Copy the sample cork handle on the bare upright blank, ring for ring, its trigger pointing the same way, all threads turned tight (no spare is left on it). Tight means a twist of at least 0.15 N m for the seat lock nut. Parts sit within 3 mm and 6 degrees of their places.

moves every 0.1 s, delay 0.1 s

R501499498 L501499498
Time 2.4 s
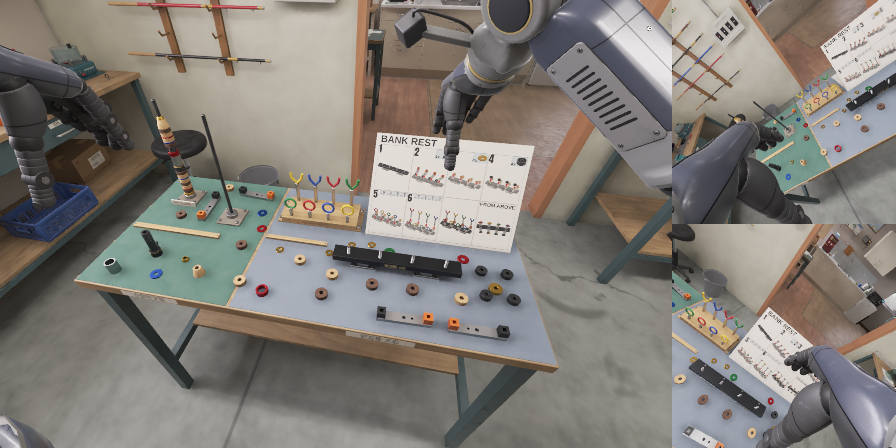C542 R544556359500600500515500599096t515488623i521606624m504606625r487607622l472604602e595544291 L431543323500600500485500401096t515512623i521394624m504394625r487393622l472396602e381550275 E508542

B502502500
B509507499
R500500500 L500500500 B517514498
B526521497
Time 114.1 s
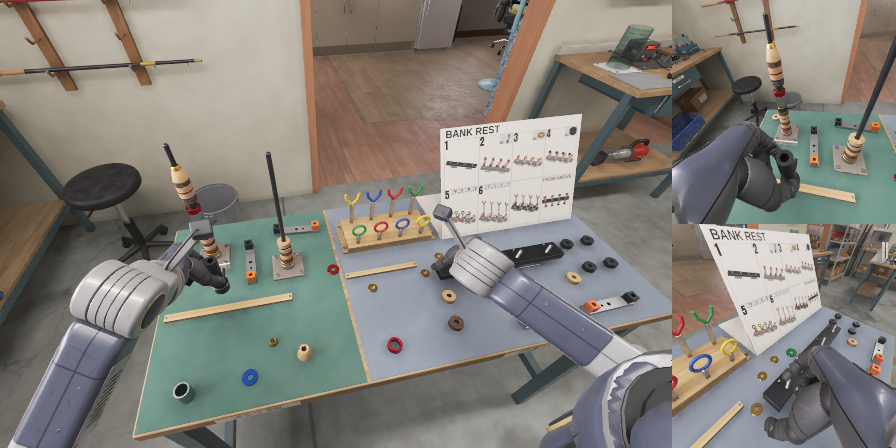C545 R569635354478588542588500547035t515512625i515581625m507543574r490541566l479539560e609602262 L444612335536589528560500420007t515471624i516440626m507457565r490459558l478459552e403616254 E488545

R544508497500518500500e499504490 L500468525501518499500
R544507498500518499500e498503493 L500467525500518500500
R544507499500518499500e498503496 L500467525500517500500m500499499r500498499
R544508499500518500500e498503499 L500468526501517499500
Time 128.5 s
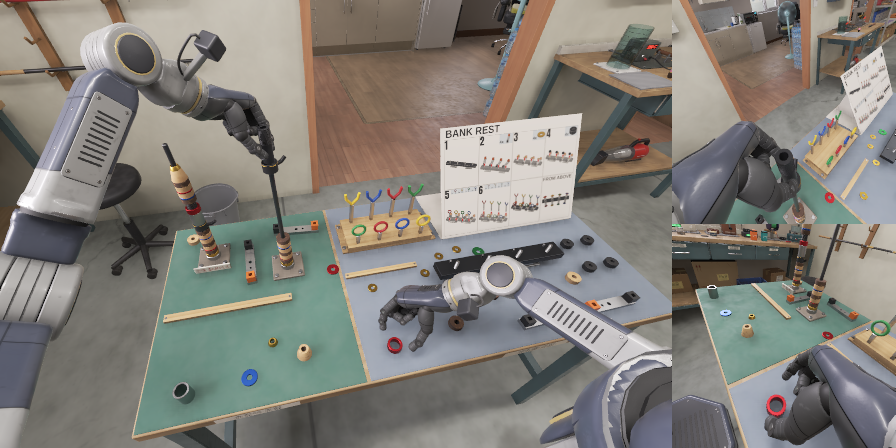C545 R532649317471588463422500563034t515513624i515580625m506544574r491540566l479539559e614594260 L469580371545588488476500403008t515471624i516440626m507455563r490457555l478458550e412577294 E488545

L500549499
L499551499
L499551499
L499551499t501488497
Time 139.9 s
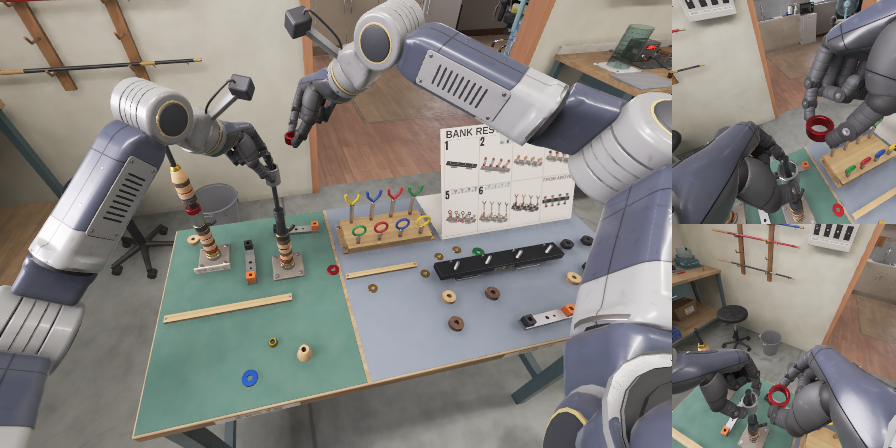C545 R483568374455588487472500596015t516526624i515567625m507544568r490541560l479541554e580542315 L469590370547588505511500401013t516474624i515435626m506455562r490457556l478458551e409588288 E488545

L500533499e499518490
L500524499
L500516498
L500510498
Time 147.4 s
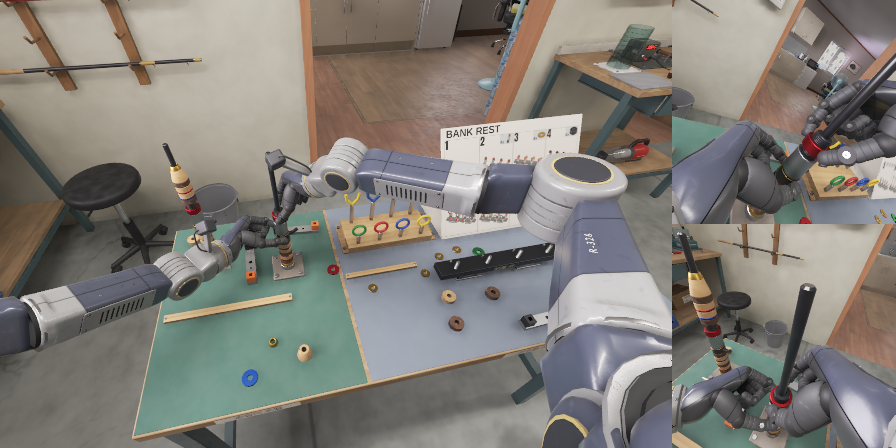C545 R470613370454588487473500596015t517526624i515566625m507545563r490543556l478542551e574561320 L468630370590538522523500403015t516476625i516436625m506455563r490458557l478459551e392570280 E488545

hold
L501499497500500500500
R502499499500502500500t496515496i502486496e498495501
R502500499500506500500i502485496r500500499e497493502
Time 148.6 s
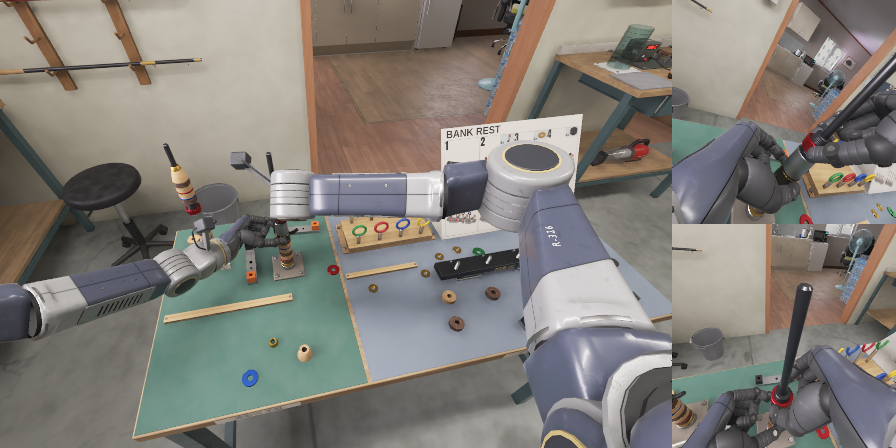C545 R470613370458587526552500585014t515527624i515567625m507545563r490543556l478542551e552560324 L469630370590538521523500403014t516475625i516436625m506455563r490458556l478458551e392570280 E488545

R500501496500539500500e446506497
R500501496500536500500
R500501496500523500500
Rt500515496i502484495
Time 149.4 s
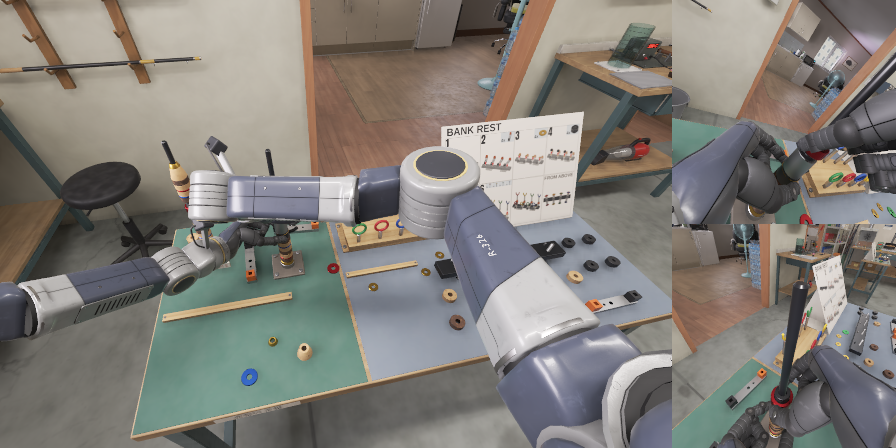C545 R470612370478586545590500544014t515527624i515566625m507545562r490543556l478542551e532561322 L469628370590538521523500403014t516475625i516436625m506455563r490458556l478458551e392569280 E488545

R502501498500491500500t500499500i500501500
R503500499500481500500t499498500i500502500
R503500500499471500500t498497500i499503500e539496506
R503499501500464500500i500502500
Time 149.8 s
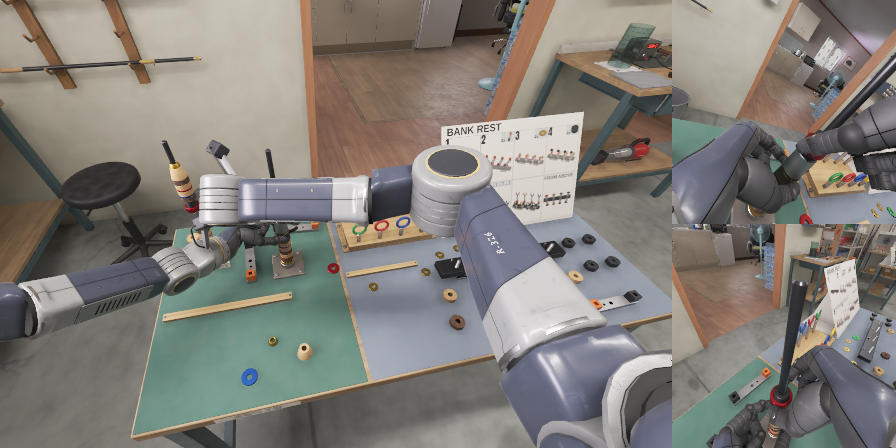C545 R471612370469587539578500562018t516524624i516568625m507545563r490543556l478542551e544560324 L469628370590538521523500403014t516475625i516436625m506455563r490458556l478458551e392569280 E488545

R503499502500459500500e556496499
R503499502500457500500e556496495
R502499502500458500500i500501500m500499505r500500503l501498504
R501499502500461501500e537498492 Le502499503
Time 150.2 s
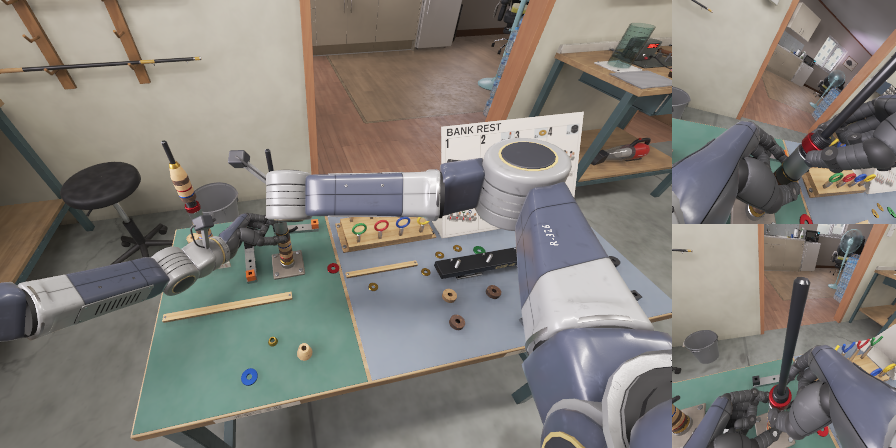C545 R471613370453587514529500596020t514523624i516570625m507545563r490543556l478542551e566559322 L468628370590538521523500403014t516475625i516436625m506455563r490458556l478458551e391569280 E488545

R500499502500465501500m500499507r500499503l500499502e525492493 Le502498503
R500498502500468501500t501500500m500500506r500497504l501498503
R500497503500471501500m500500505r500498504l501498503
R500497503500474501500m500500504
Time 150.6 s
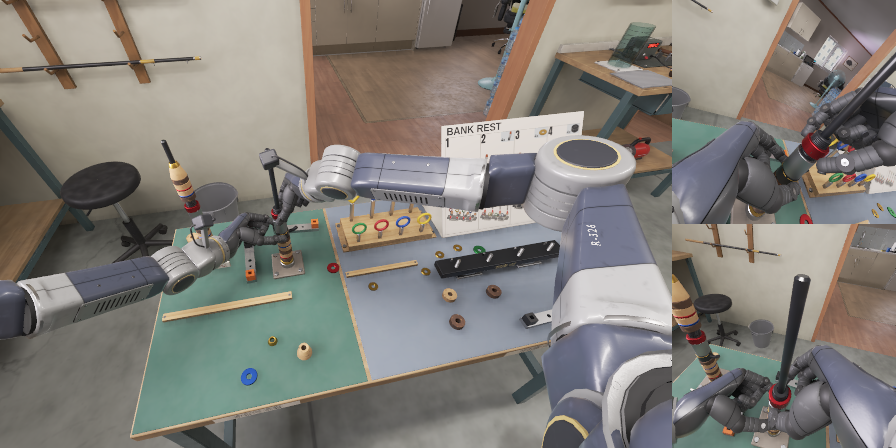C545 R471612370453587486473501596020t515522624i516571625m507544572r490540562l479538556e574557320 L468628370590538521523500403014t516475625i516436625m506455563r490458556l478458551e392568280 E488545

R499498502500474501500r500500502l500500502
R498499501501472500500r500500502
R498499501501470500500r500500502e477536503
R499500501500469500500r500500502l500501501
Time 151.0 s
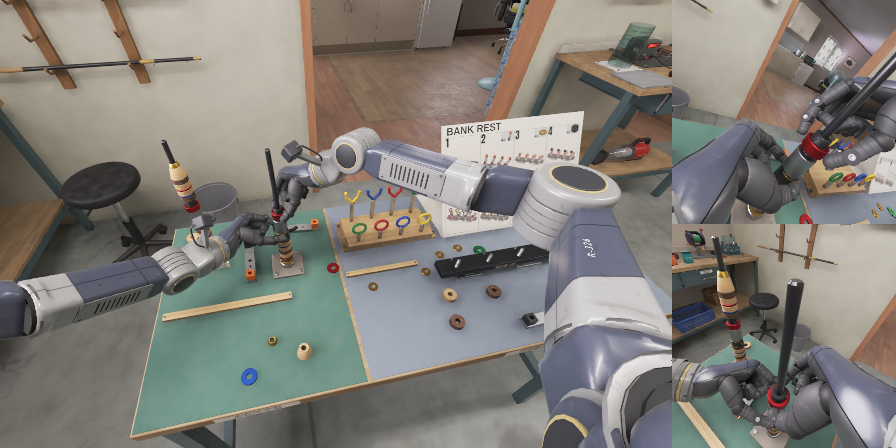C545 R470612371460587471441500581020t515522624i516571625m507544574r490540564l479538558e570570320 L468628370590538521523500403014t516475625i516436625m506455563r490458556l478458551e392568280 E488545

R499501500500470500500r500500502
R498500500501470500500l500501501
R498499499501474500500l500500501
R498499498500486500500
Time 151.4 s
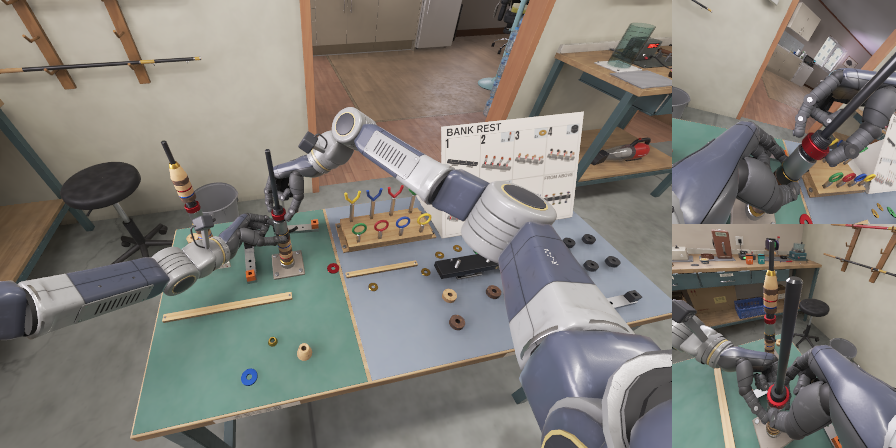C545 R470612371476587456412500547020t515522624i516571625m507544574r490540566l479539559e552572323 L468628370590538521523500403014t516475625i516436625m506455563r490458556l478458551e392569280 E488545

R500499498500496500500
hold
hold
hold
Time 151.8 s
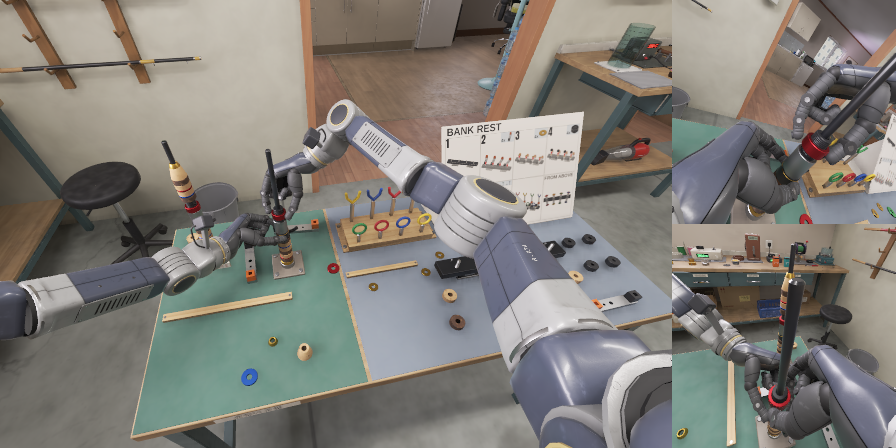C545 R470612371480586454408500540020t515522624i516571625m507544574r490540566l478539559e550572323 L468628370590538521523500403014t516475625i516436625m506455563r490458556l478458551e392569280 E488545

R501499499501503500500t500502500i500499500
R502499499501507500500t500505500i500496500
R503500498500515500500
R503500497500523500500t499502500i499495500
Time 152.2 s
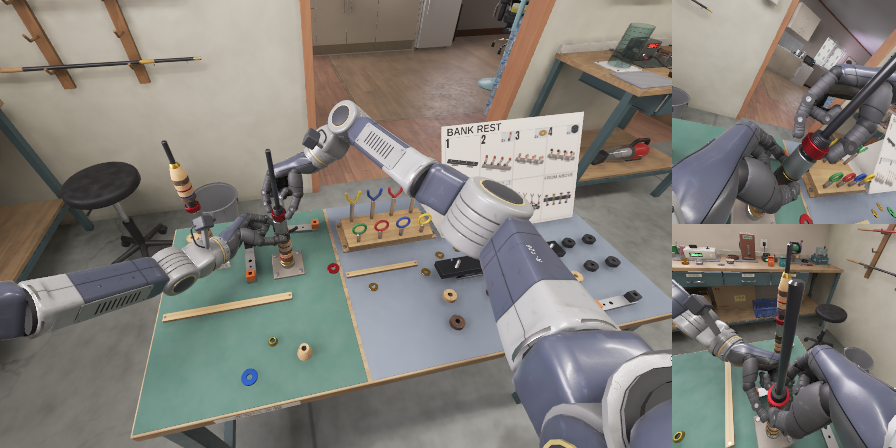C545 R471612371477587456412500547017t515524625i516569625m507544574r490540566l478539559e557574322 L469628370590538521523500403014t516475625i516436625m506455563r490458556l478458551e392569280 E488545

R503499497500529500500t500501500i499500500e538500494
R502499496500532500500t501506499i501494499r500500499
R501499495500533500500t502513497i502489497m500500497r500500497l501501498
R501499495500531501500t502517495i502485495
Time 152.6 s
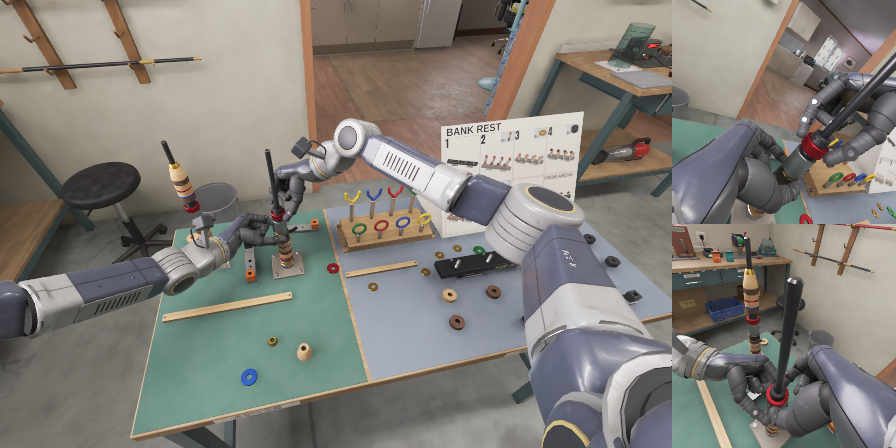C545 R471612371461587471441500581015t514526625i515568626m507544574r490540566l478539559e572570319 L468628370590538521523500403014t516475625i516436625m506455563r490458556l478458551e392569280 E488545

R500500495500529501500m500500497r500500497l501501497e508487499
R499500495499529500500t503516496i502485496m500500497r500500497e499503500
R499499496499532500500m500500497l500500498e489519501
R499499496500536500500m500500497r500500497l500500498e481520503
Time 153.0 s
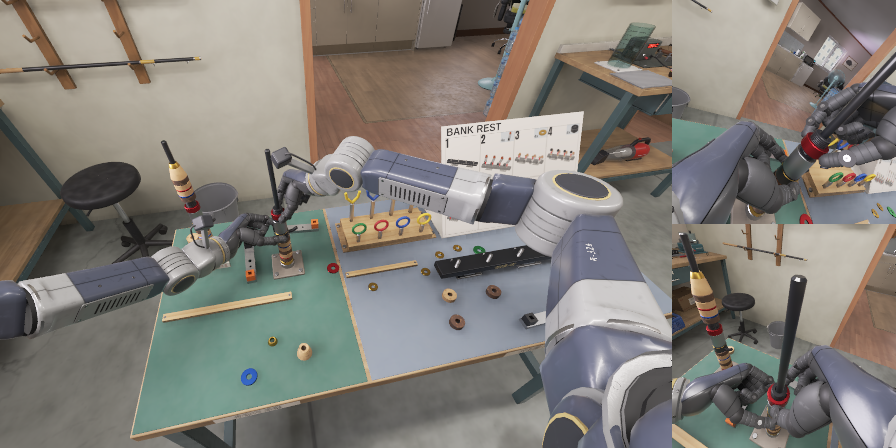C545 R471612370451587494488500599013t513527624i515567625m507544569r490540561l479540556e574570319 L468628370590538521523500403014t516475625i516436625m506455563r490458556l478458551e392568280 E488545

R498499496500540500500i502484496m500500497l500500498e469511507
R498499496500543501500t505516496m500500497r500500497l500501498e458504509
R497499496500545500500e446499509
R497499496500546500500m500500497r500501498l500501498e438498506
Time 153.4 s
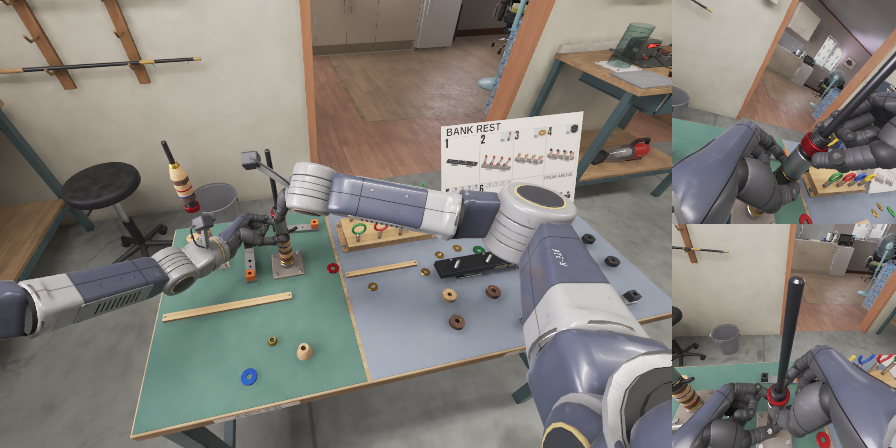C545 R471612370454586520540501592013t513527624i515566625m507544566r491540559l479541553e558573322 L468628370590538521523500403014t516475625i516435625m506455563r490458556l478458551e392569280 E488545

R496499497500546499500e434494501
R496499498500545499500e433494495
R497499498500531499500m500501499r499501499l500501499e453498493
R499499499500513500500
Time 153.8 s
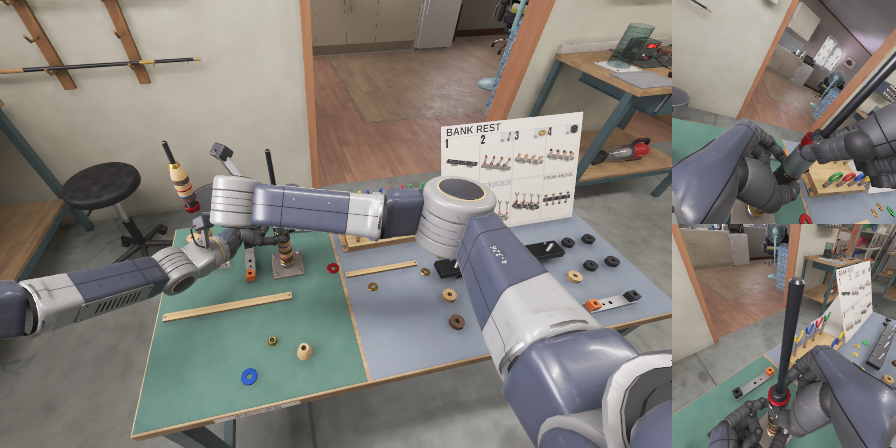C545 R470612370475586544587500549013t512527624i515567626m507544563r491541557l478541552e534571322 L468628370590538521523500403014t516474624i516435626m506455563r490458556l478458551e392568281 E488545

hold
Rt507515496r500501499
Rt506513497i502486496
R500500501499497499500t503506499i501494499 L500500500500504500500
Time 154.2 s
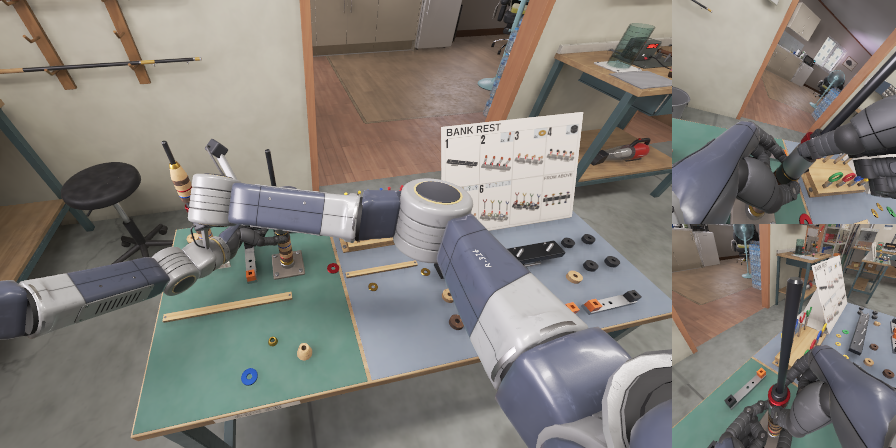C545 R470612370477586545590500545014t512527624i515567626m507545563r490542556l478542551e533572322 L468628370590538521523500403014t516474624i516435626m506455563r490458556l478458551e392569280 E488545

R501500501499493499500t500499500i500501500r500499500 L500500501501510500500e515482517
R502499501500484500500t500498500i500502500 L500499502501513500500
R503500502499474500500t500497500i500502500e537499505 L500499501500513500500e516491516
R504501501499465500500t500497500i500503500 L500499500499509500500
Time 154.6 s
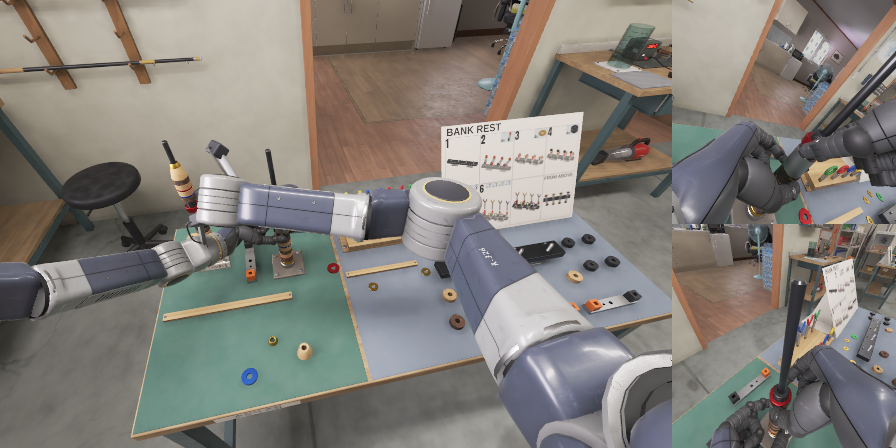C545 R470612370467586538576500565018t512525624i514570626m507545563r490541556l478542551e543571323 L469628370593537506506500400014t516474625i516435625m506455563r490458556l478458551e399562287 E488545

R504500501499460500500e556499500
R504500501500458500500e555498496
R503500502500457500500t501499500m500499503r500499502l500499501
R502500502499459499500t502500500i501499500m500499506r500500504l500498503
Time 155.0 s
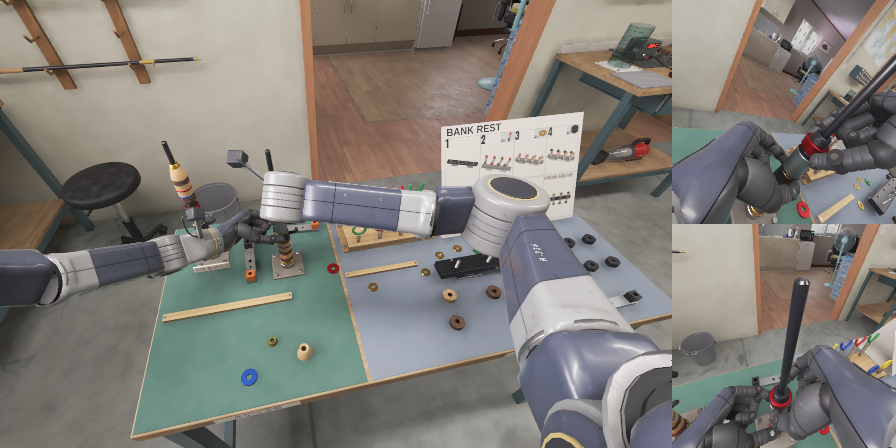C545 R470613370452587512524500597021t512523624i514572626m507545563r490541557l478542551e566571321 L468628370593537503503500400014t516474624i516435625m506455563r490458556l478458551e399562288 E488545

R501499502499462500500m500498507r500499503l501498506e528495493
R501499503500464501500t502500500m499500506r500500506l500499504e520491495
R501498503500468501500m499500505
R500498503500470500500m499501504r500500504l500500502
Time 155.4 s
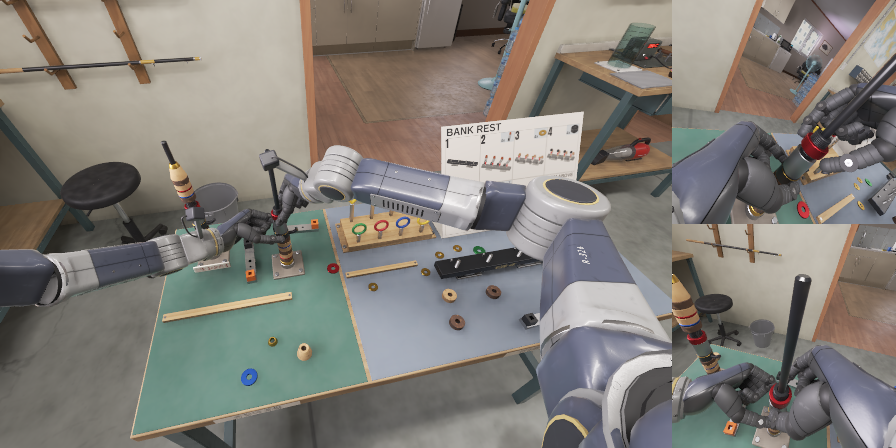C545 R471613370452587488476500597020t514523624i515571626m506543571r490540562l478540556e575569319 L468628370593537503503500400014t516474624i516435625m506455563r490458556l478458551e399562288 E488545

R499499503500470500500m500500502r500500502
R498499502500469501500m500500502r500500502
R498499501500468501500m500500501l501500501
R498499500500469500500
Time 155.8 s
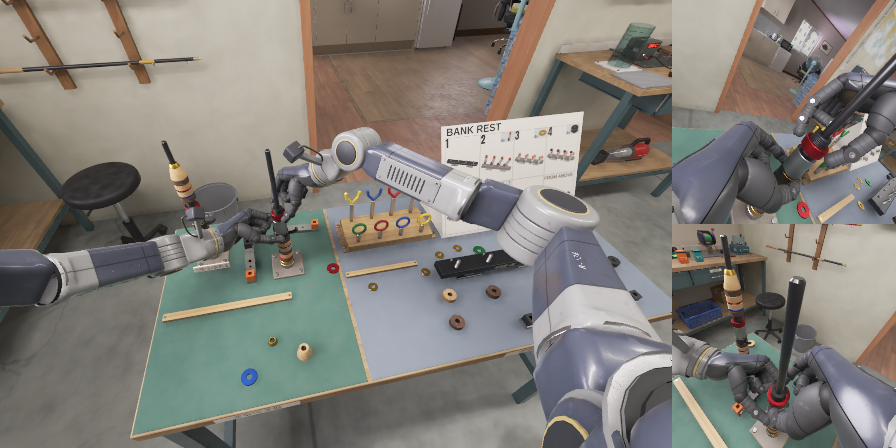C545 R470612371464587465431500573020t515523624i515571626m506543574r490540565l478540558e567576320 L468628370593537503503500400014t516474624i516435625m506455563r490458556l478458551e399562288 E488545

R498500500500470500500
R498499500501471500500l500499501
R498499499501481500500
R499499498501493500500
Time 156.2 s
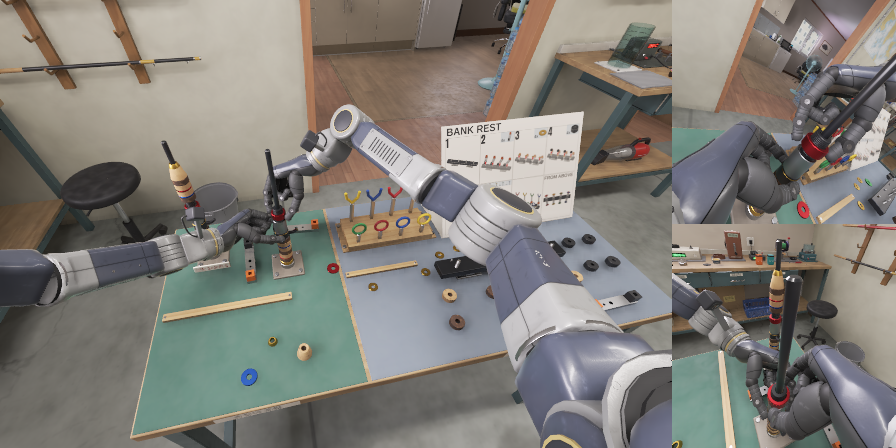C545 R470612371479586454409500541020t515523624i515571626m506543574r490540566l479539559e550574322 L469628370593537503503500400014t516474624i516435625m506455563r490458556l478458551e400561287 E488545

hold
R502499498500500500500
hold
R501500499t500502500i499496499
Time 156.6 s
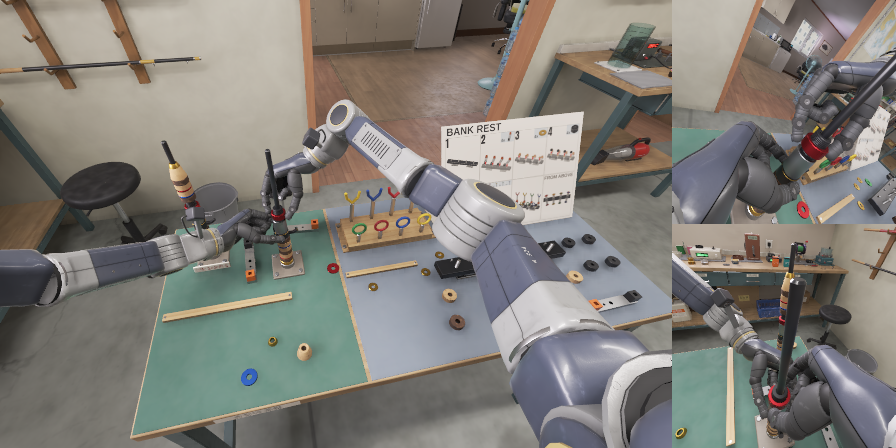C545 R470612371480586454408500540020t515522624i515571626m506543574r490540566l479539559e549573323 L468628370593537503503500400014t516474624i516435625m506455563r490458556l478458551e399561288 E488545

R501500499500502500500t500504500i499493499
R501499498500506500500e510500500
R502499498501513500500t500501500i500495500
R503499498501521500500t501504499i501496499
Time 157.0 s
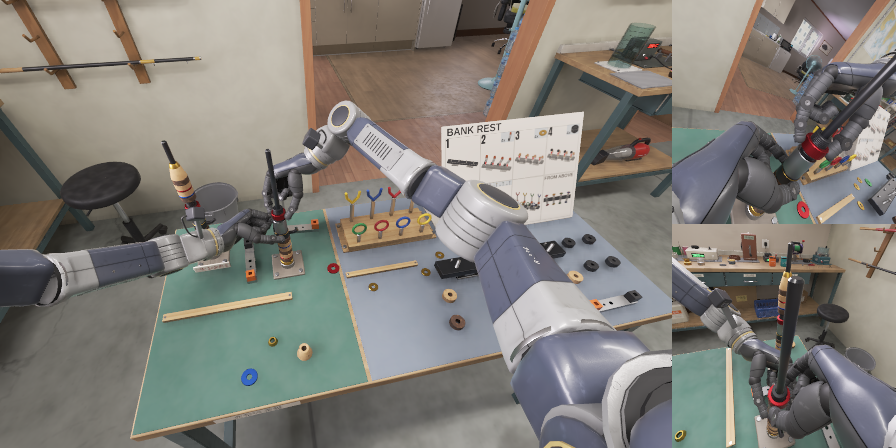C545 R470612371477587456411500546016t514524624i515568625m506543574r490540566l479539559e556574322 L469628370593537503503500400014t516474624i516435625m506455563r490458556l478458551e399562288 E488545

R503500497500528500500t502510498i502490498m500500497r500500497l500501498
R503500496500532500500t502516496i502486495l501500497e537497493
R502499496500533500500t501512498i501489497m500500497r500500497l501501497e532486494
R501499496500532500500t501509498i501491497m500500497r500500497l501501498e520483497
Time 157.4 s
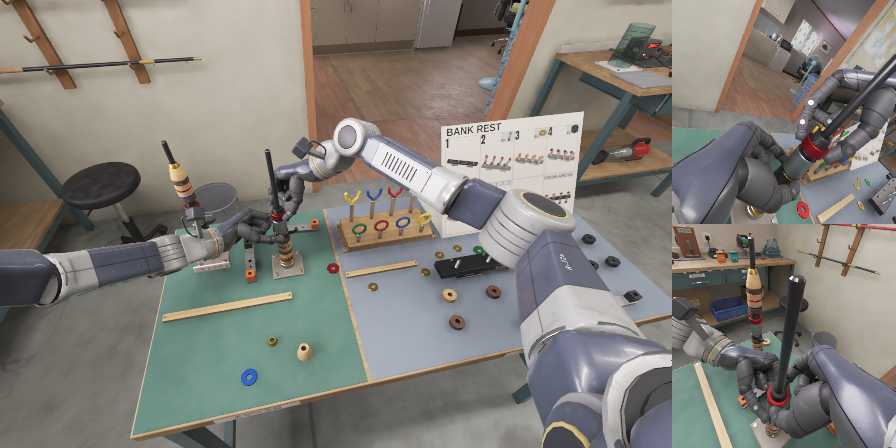C545 R471612371461587470438500579014t515526624i515566625m506543572r490540563l479539557e572573319 L468628370593537503503500400014t515474624i516435626m506455563r490458556l478458551e399562288 E488545

R501499495499530501500m500500497r500500497l501500498e511490498
R500500495499531501500t502511497i502490497m500500497r500500497l500500498e500506499 Lt502485496r500499499
R499500495500534500500t502512497i502488497m500500497r500500497l500500498e490523499
R499499496500537500500t503513497i502485496m500500497l500500498e479522502
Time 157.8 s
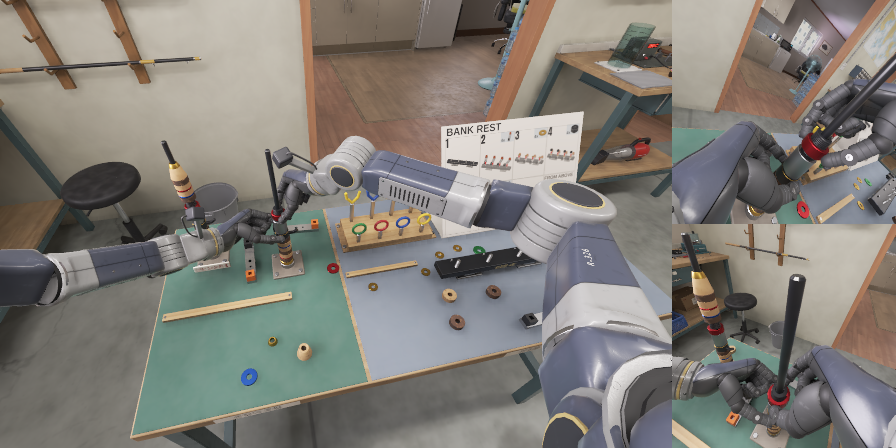C545 R471613370451587494487500599014t514527624i516567625m506543568r490540560l479540554e573574318 L468628370593537503503500400014t516474624i516435625m506455563r490457556l478458551e399561288 E488545

R499499496500540500500m500500497r500501497l500501498e469511506
R498499496500543500500m500500497l500501498e457503509
R497499496500545500500m500501498e447499509
R497499496500546500500i502486496m500501498r499501499l500501499e439493507
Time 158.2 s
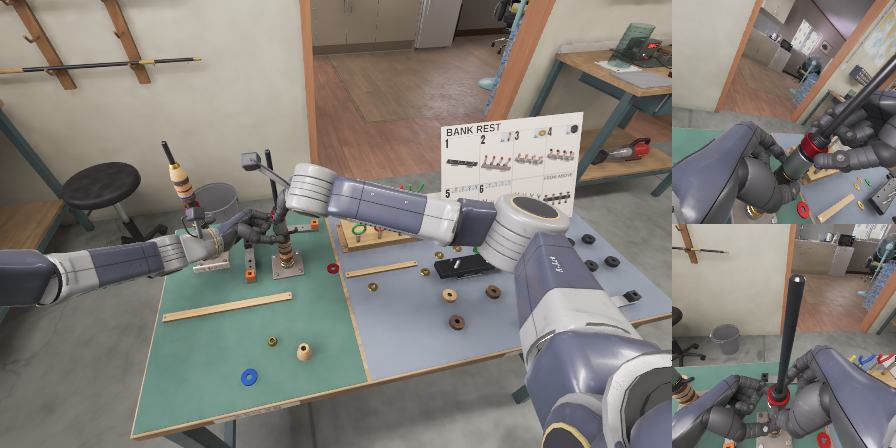C545 R471613370454586520540500592014t514526624i515566625m506544564r491541557l479541552e557577321 L468628370593537503503500400014t516474624i516435626m506455563r490457556l478458550e399562288 E488545

R496499497500546500500e435490502
R496499497500545499500
R497499498500531499500t505514496r500502499
hold
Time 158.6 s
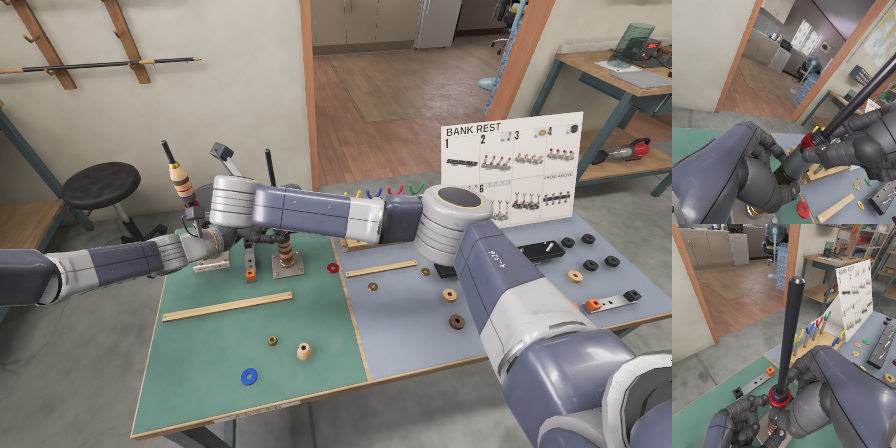C545 R470612370477586545589500546014t513527624i515567625m506544563r490542556l478542551e534575321 L469628371593537503503500400014t516474624i516435626m506455563r490457556l478458550e400562288 E488545

L501500499
R501499500
Rt505511498i502488497
R500499500499498500500t502505499i501495499
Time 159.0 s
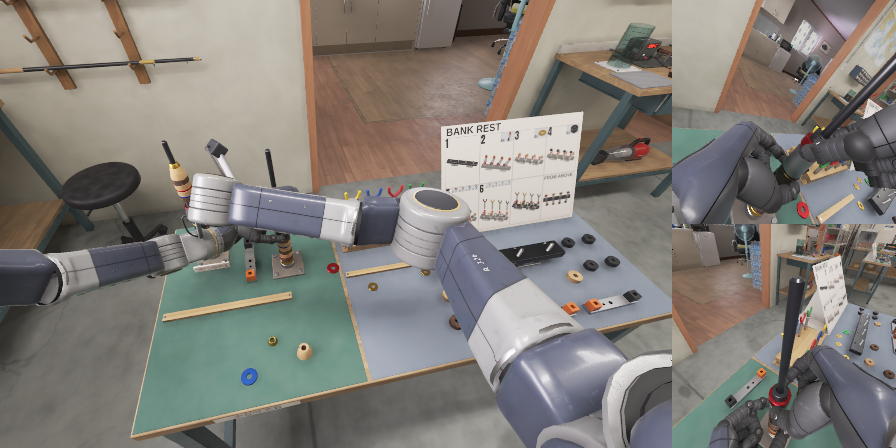C545 R470612370477586545589500545014t513527623i515567625m506544563r490543556l478542551e533575321 L468628371593537503503500400014t516474624i516435626m506455563r490457556l478458550e400562288 E488545

R501499500499493500500t500499500i500501500
R502500500500484500500t500498500i500502500
R503500501500474499500t500498500e536500505
R504500501499465499500
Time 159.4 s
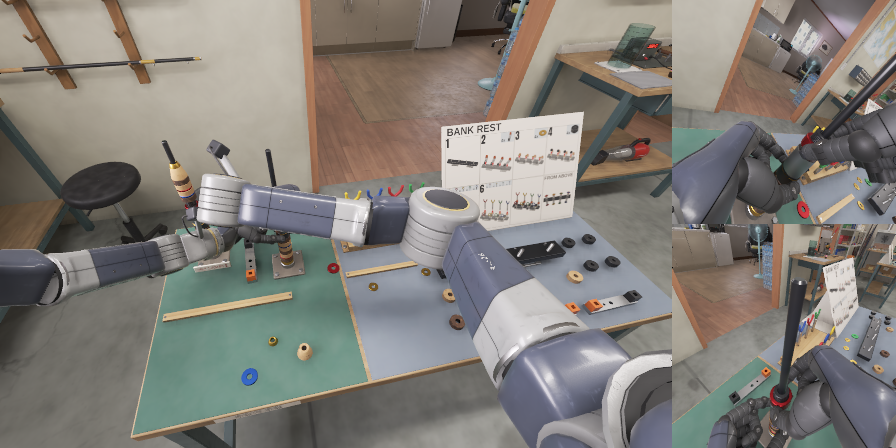C545 R470612370470586541580500560017t513525624i515569625m506544563r490543556l478542551e543575322 L469628370593537503503500400014t516474624i516435626m506455563r490457556l478458550e400562288 E488545

R504500501499460500500e556501500
R503500502499458500500e555500496
R502499502500457500500
R502500502500458500500e541500491
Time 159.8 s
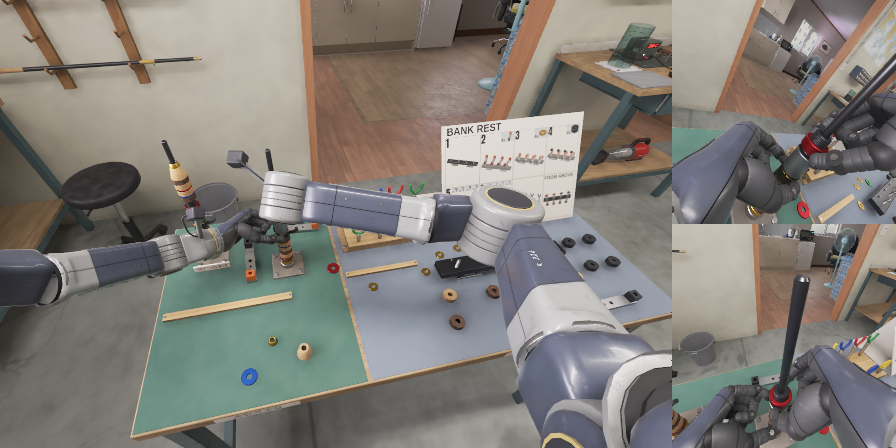C545 R470612370452587512524500597018t513524624i515569625m506544563r490543556l478542551e565575320 L468628370593537503503500400014t516474624i516435626m506455563r490457556l478458550e399562288 E488545

R501500502499460500500e531492493
R501499503499464501500
R500498503500467501500
R499498503500469501500
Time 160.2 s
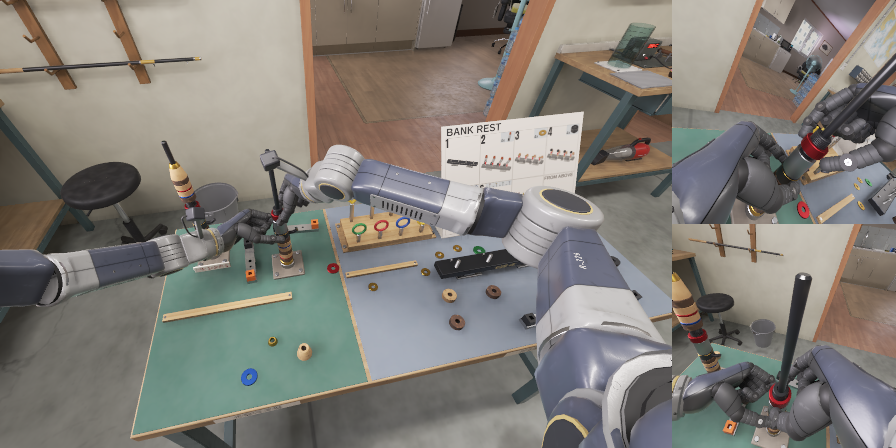C545 R471613370452587487475501597018t513524624i515570625m506544563r490543556l478542551e574574318 L468628370593537503503500400014t516474624i516435626m506455563r490457556l478458550e399562288 E488545

R499499503500469501500
R498499502500468500500i500501500m500499502r500499502l500499501
R498499501500467500500
R498499500500468500500m500500502e463497508
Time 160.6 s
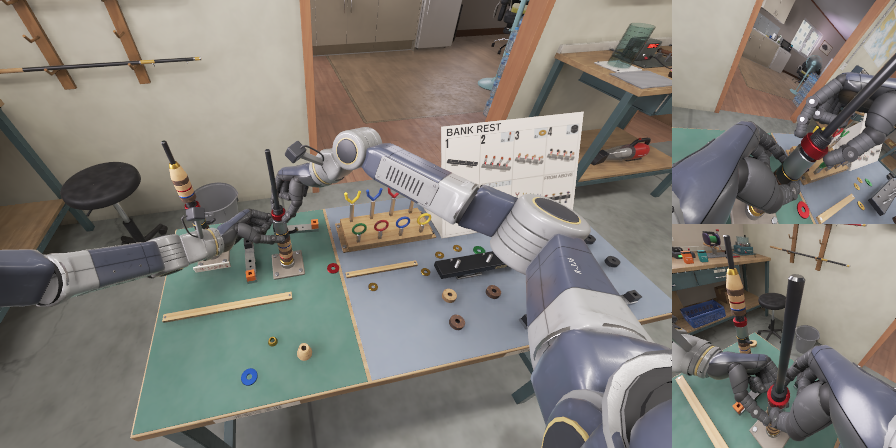C545 R470613371465587464429501571018t513524624i515570625m506544564r490542557l478541552e565578320 L468628370593537503503500400014t516474624i516435626m506455563r490457556l478458550e399562288 E488545

R498500500501471501500l500500501
R498499500501474501500t501500500m500500503r500500502l501499502
R499499498500484500500m500499505r500500503l501498503
R500499498500494500500
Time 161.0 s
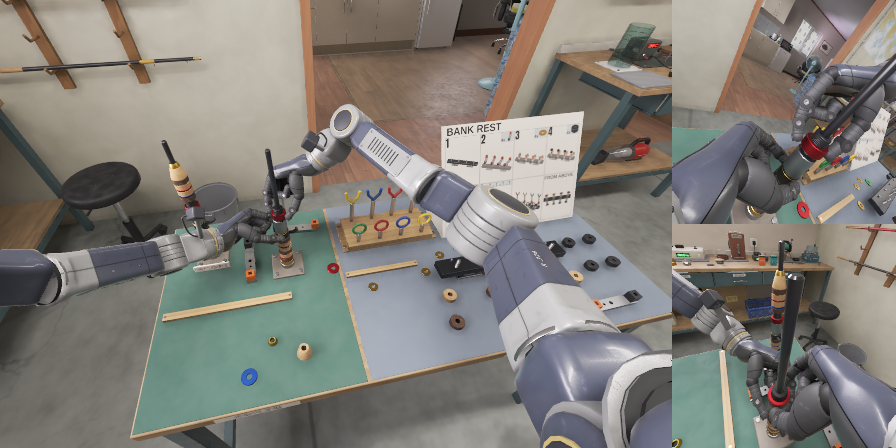C545 R470612371479586454409500541019t514523624i515570625m506543567r490542559l478540554e550574322 L469628370593537503503500400014t516474624i516435625m506455563r490457556l478458550e400561288 E488545

Rt501500501r500500502l500500502
Rr500499501
Rr500499501
Rm500500502r500500502l501500502
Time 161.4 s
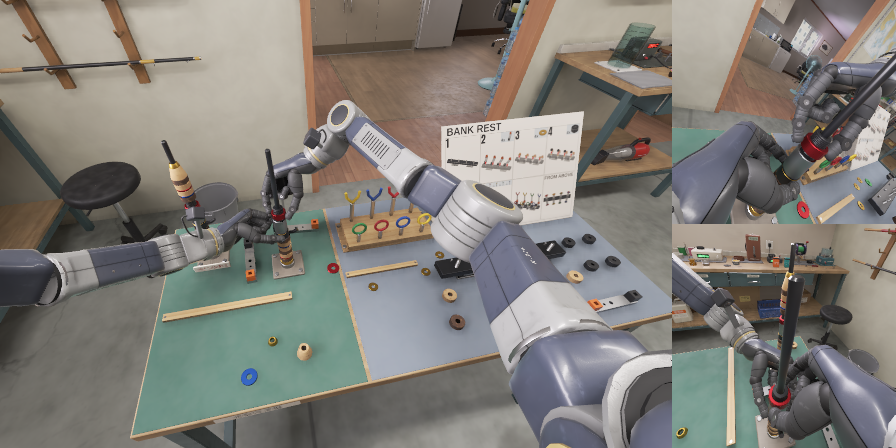C545 R470612371480586454408500540018t514523624i515571625m506543570r490541561l478540556e549574323 L468628370593537503503500400014t516474624i516435626m506455563r490457556l478458550e399561288 E488545

R501499499501502500500t501506500i500495500m500501505r500499505l501499504
R501499498501505500500m500501504
R502500498500511499500t501501500l500500502
R502500498500518499500t501504499
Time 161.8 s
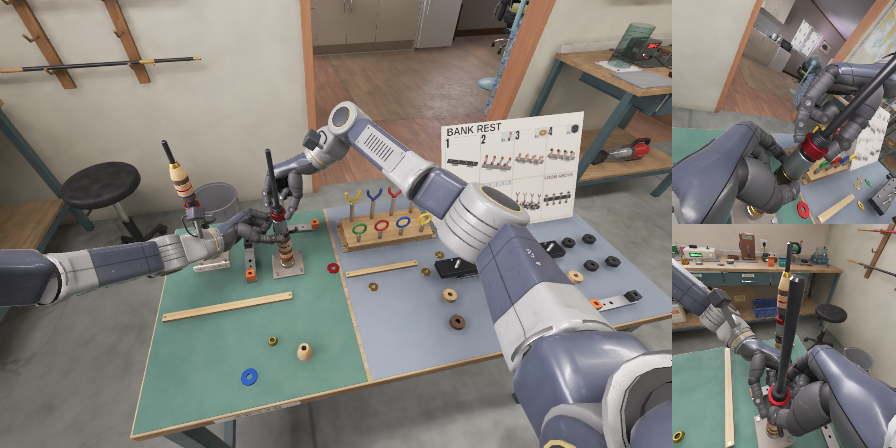C545 R470612371476587456412500548016t515525625i515568626m506544574r490540566l479539560e554575322 L468628370593537503503500400014t516474624i516435626m506455563r490457556l478458550e399561288 E488545

R503500497500526500500t501510498i501492498m500500499r500500498l500501499e537506494
R503499497500532501500t502516496i502487496m500500497r500500497l501500497
R502499496500534501500t502518495i502485495l501500497
R501499495500534500500t502515496i501487496m500500497r500500497
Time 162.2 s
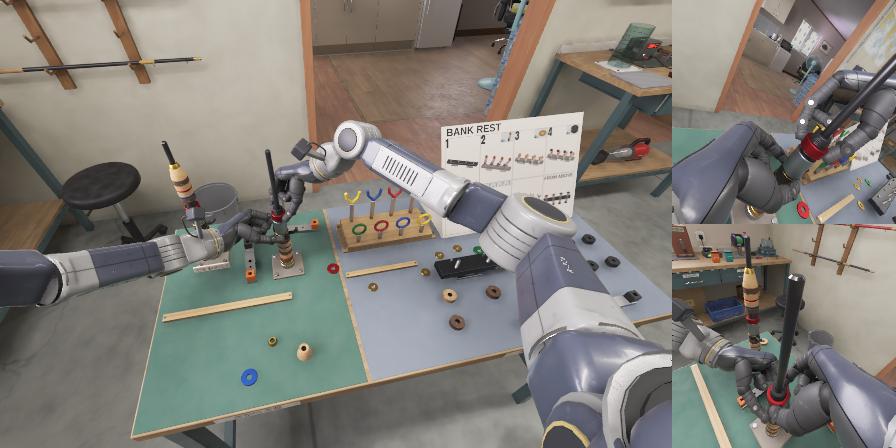C545 R471613371458587474447500585013t514527624i516567625m506544571r490540563l479539557e570576319 L468628370593537503503500400014t516474624i516435626m506455563r490457556l478458550e399562288 E488545

R500499495500533500500t502516496i501486496m500500497r500500497l501500497e512497497
R500499495500532501500i502485496m500500497e501515496
R500499495499535501500m500500497r500500497e490518499
R499500496499539500500m500500497r500500497l500500498
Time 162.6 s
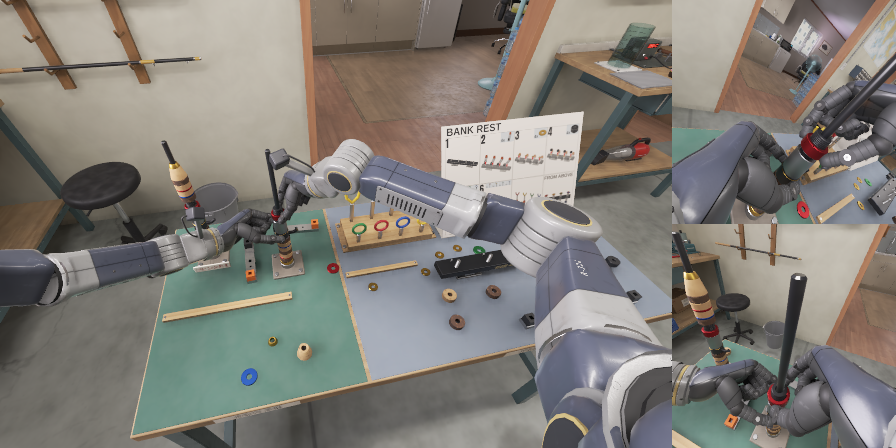C545 R471613370450587497495500600013t513527624i515567625m506544568r491540560l480539554e573579317 L468628370593537503503500400014t516474624i516435625m506455563r490457556l478458550e399561288 E488545

R498499496500542500500
R498499496500544500500t504516496m500500497r500501497l500501498e456501509
R497499496500545500500e445496509
R497499497500546499500e439496505
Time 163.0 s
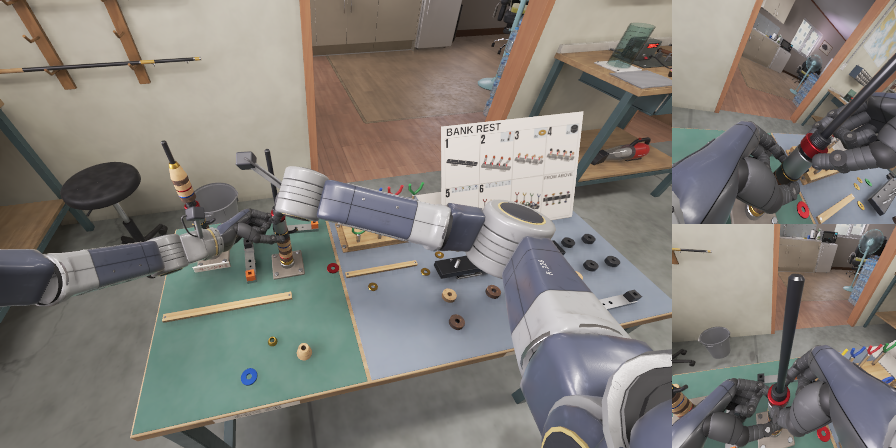C545 R471613370458586528556501583013t513527624i515567625m507544564r491541557l479540552e556580321 L468628371593537503503500400014t516474624i516435626m506455563r490457556l478458550e399562288 E488545

R497499498500546499500m500501498r499501499l500501499
R496499498500544499500e435495494
R497499498500529499500e456494494
Rt506516496r500502499l500501499
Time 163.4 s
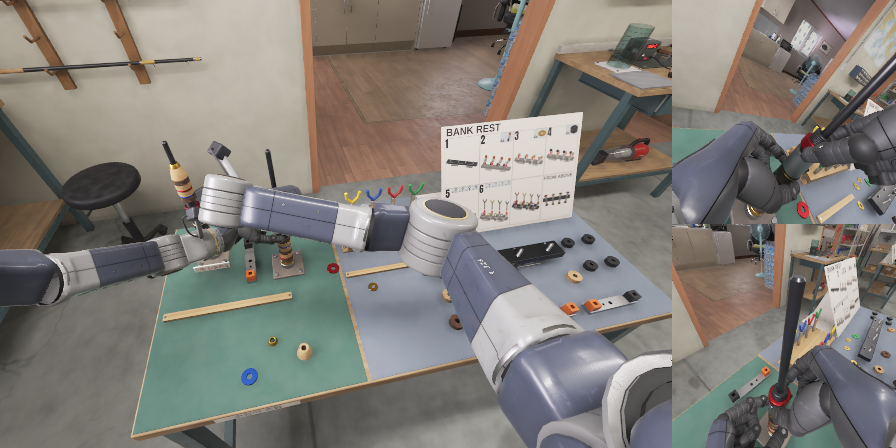C545 R470613370477586544589500546013t512528624i515568625m507545563r490542557l479541551e533578320 L469628371593537503503500400014t516474624i516435626m506455563r490457556l478458550e400562288 E488545

R501499500500503500500
hold
hold
R501499501500496499500t505512497i502487497 L500500498500496501500e491508492
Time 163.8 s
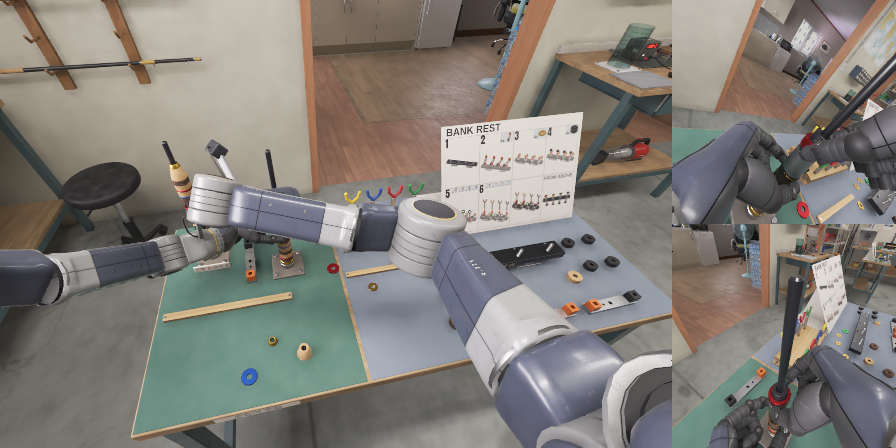C545 R470613370477586545589500545013t512528624i515568625m507545563r490543556l478542551e532578320 L468628371593537503504500400014t516474624i516435626m506455563r490457556l478458550e400562288 E488545

R501499501500491499500t502504499i501495499 L501500497500493501500e485513486
R502499501499482500500t500499500i500501500 L500499497500495500500
R503500502499472500500t500498500i500502500
R504501503499464499500t500497500i500503500e550502503
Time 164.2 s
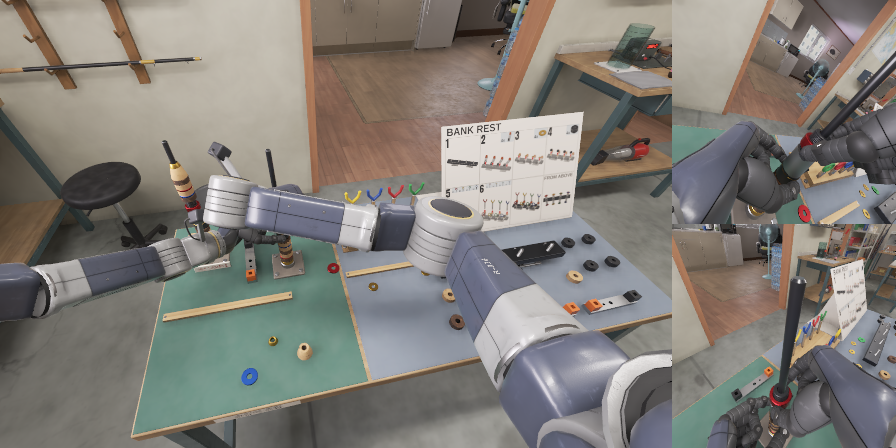C545 R470612370466586538574500567017t512526624i515569626m507545563r490543556l478542551e543580321 L469628370592538509510500400014t516474624i516435626m506455563r490457556l478458550e396565284 E488545

R504500502500459499500t500498500e555499500
R504499501500457500500t500498500i500501500e554501495
R503500501499457500500e548504491 L500499499
R502500502499458500500
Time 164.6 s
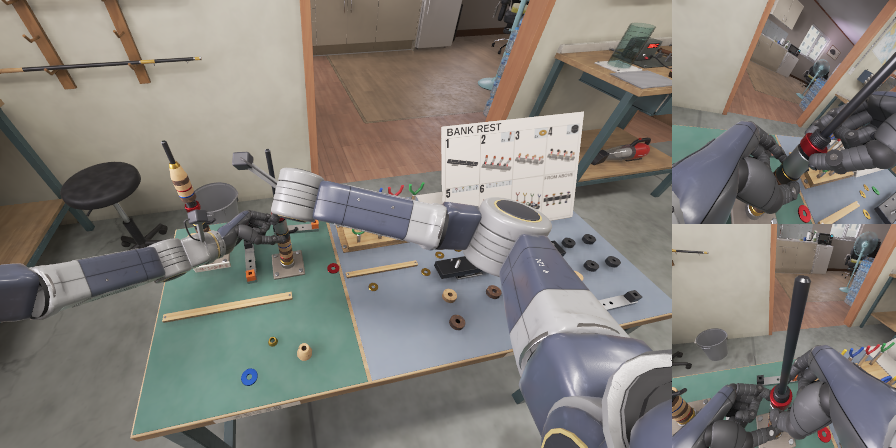C545 R470613370451587506513500599020t512523624i515571626m507545563r490543556l478542551e565580319 L468628370592538509510500400014t516474624i516435626m506455563r490457556l478458550e395565284 E488545

R501500503499460500500t501499500m500499504r500498504l500499503e526496494
R501499503500463500500t502499500m500499506r500499503
R501498503500466501500m500500506r500498507l501498506e505495500
R500499503500468501500t502500500m500500506r500500504l500499503
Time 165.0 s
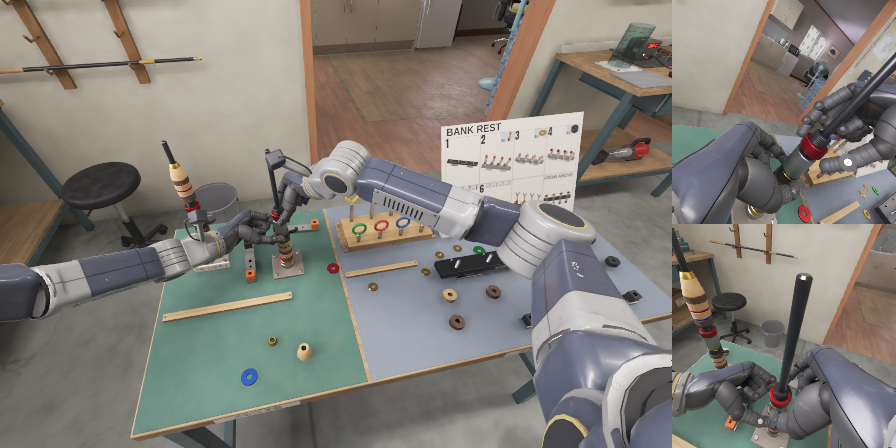C545 R471613370454587483465500594021t514522624i515571626m507544568r490542560l478540554e573578317 L468628370592538509510500400014t516474624i516435626m506455563r490457556l478458550e395565284 E488545

R499498504500467500500m500500505r500500504
R498499502499466500500m500499504r500500502l500500502
R497499500500467501500m500500502r500500502
R498500500500470501500m500500502
